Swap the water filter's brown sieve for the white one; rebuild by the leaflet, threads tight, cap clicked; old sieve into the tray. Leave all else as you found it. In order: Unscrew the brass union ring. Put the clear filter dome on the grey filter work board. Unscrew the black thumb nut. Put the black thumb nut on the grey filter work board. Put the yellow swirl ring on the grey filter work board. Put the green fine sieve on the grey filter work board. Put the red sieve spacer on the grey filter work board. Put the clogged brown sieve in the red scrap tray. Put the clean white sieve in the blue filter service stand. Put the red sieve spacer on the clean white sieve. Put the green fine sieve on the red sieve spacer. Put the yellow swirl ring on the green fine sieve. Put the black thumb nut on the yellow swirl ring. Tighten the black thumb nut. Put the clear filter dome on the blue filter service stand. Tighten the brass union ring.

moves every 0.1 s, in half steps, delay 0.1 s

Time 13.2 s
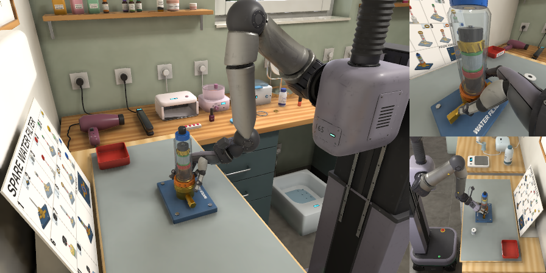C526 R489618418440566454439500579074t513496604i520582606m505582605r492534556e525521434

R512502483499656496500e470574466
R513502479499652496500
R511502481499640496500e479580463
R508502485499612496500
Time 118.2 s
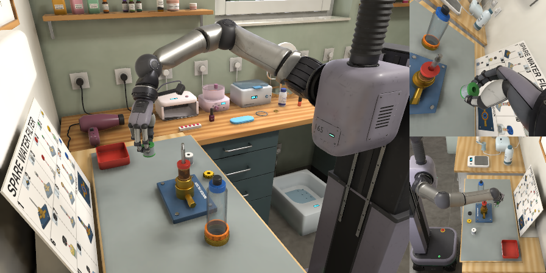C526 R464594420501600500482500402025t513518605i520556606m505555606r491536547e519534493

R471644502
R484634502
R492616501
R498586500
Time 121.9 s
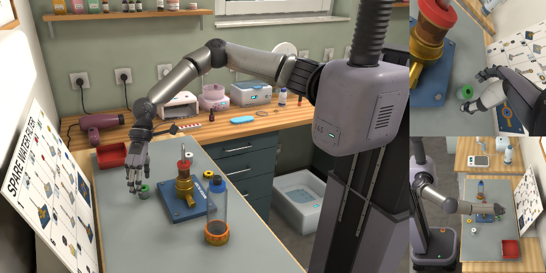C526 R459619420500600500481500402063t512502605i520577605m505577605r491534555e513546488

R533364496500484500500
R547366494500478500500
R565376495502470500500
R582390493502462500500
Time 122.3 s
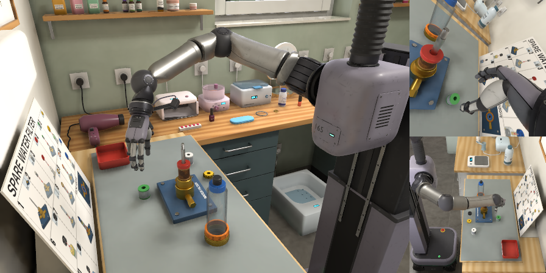C526 R463599420499600500488499401063t512502605i520577605m505577605r491534555e517538492

R596412490502454500500
R608436488500448500500
R606464490500448498500
R590492490500456498500
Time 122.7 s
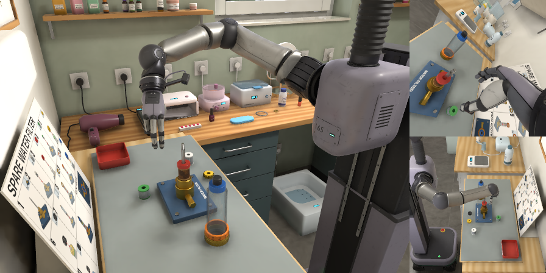C526 R478583418499600500514500401063t512502605i520577605m505577605r491534555e522533496

R564506492500468498500
R537510495
hold
hold
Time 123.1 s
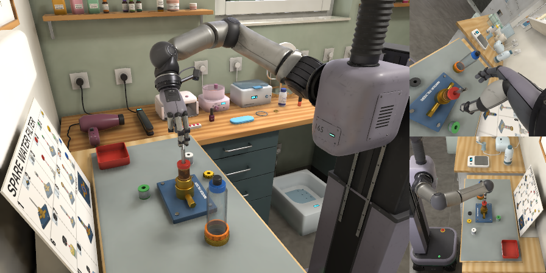C526 R488584418500600500530500405063t512502605i520577605m505577605r491534555e522533498

hold
R502500498
hold
hold
hold
R500500498
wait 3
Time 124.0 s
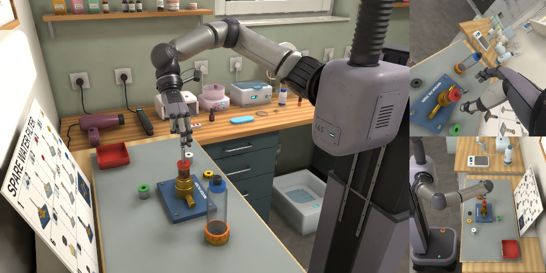C526 R488584417500600500531500405063t512502605i520577605m505577605r491534555e522533498

R502520498t501503499i500494500m500496500
R502544498i500493500m500495500
R504576499t500504500m500495500
R502594498t500506500i500494500m500495500e486534500
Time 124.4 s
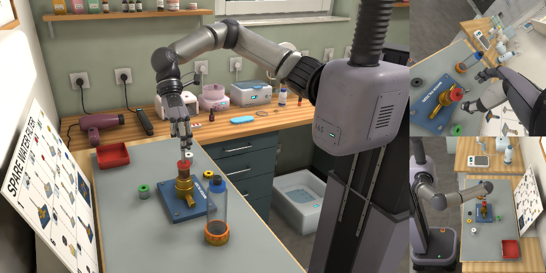C526 R488588417500600500531500405056t513504604i520572605m505574605r491534555e522534498

R502590498t500506500i500494500m500495500e486536500
R502572498t500505500m500495500
R502546500t500505500i500495500m500495500
Rt500504500i500495500m500495500
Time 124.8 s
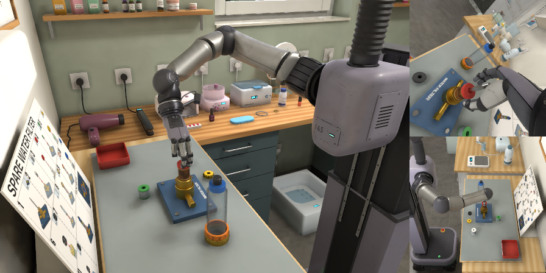C526 R488602417500600500531500405043t513511604i520565605m505567605r491534555e519540497

Rt500504500m500495500
R502502498t500504500i500496500m500495500
Rt500504500i500496500m500495500
Rt500504500i500496500m500495500
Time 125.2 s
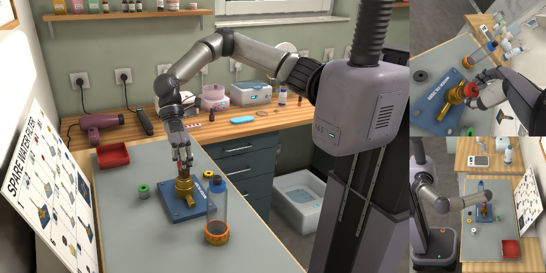C526 R488603417500600500531500405033t513515604i520560605m505561605r491534555e519540497

R502498498t500504500i500501500m500495500
Rt500499500m501498500
Rt500504500i499498500
R502496498t500508498i499495499m500497498r500500498
R502486498t500506499i499496500m500498499
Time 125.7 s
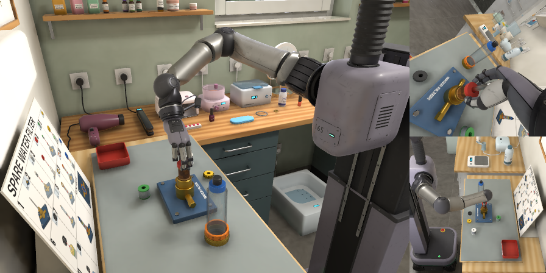C526 R488603417500600500531500405032t513516605i520560605m505560606r491534555e519540497

R502468498i500498500r500500497
R502438498m500497499
R502412498t501506499i500497499r500500498
R502398498r500500498
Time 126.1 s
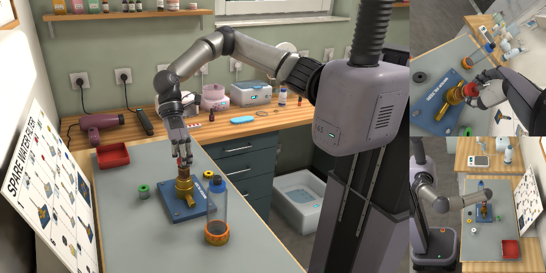C526 R488599417500600500531500405030t513517604i520560606m505560605r491534552e520539497

R499398496t501508499i499495499m500495499r500500498
R478420483r500500498
R452448465500498500500r500501498
R428494450t500509499r500501498
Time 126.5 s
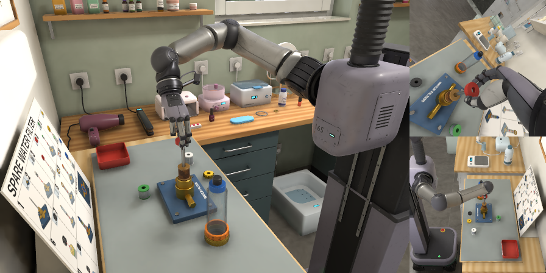C526 R488585417500600500531500405029t513517604i520559605m505559605r491534550e522534497

R415538440r500501498
R419580443t501510498
R428606450t501511498i500495499m499495498r500501499
R445624460r500501499
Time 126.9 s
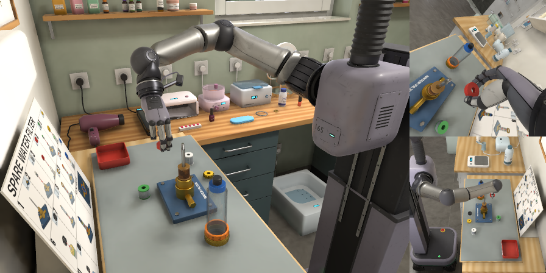C526 R476587409500600500532500405029t513517605i520559605m505559605r491535548e515534484

R458634470
R471642478e471580458
R480642485
R489630490
